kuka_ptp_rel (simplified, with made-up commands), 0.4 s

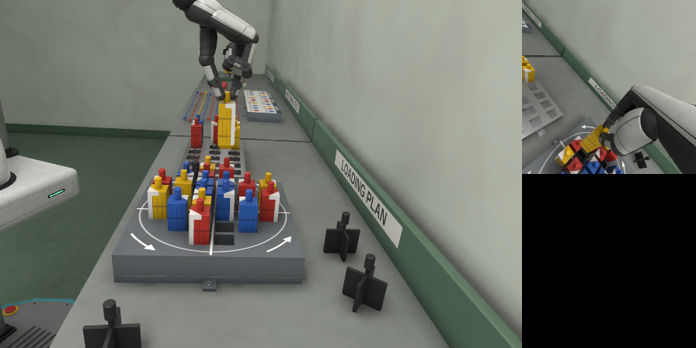R joints -16 -1 104 14 52 -56, 571 247 306, 3 6 -100, 71 70 7, 1, tips 22 49 177, 24 78 179, 9 64 89, -14 61 79, -31 60 72. Torso joints 461. Camera 907 -492 443, -29 88 -37, 94 34 7

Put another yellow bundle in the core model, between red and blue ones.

PTP_REL {A1 2.46, A2 1.78, A3 3.41, A4 5.54, A5 -3.96, A6 -5.69}
GRIP(0.0)
